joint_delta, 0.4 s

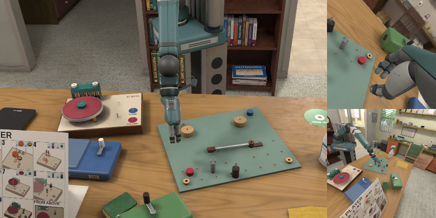R joints -66 54 76 14 0, 330 651 112, 0 -1 -100, 40 92 -1, 24, tips 15 27 124, 24 66 125, 6 66 125. Torso joints 624. Base. Camera 680 1598 924, -26 -78 -57, -93 36 -6

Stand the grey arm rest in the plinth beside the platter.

R436608302588504501t500500500i500500500m500500500 B500500500
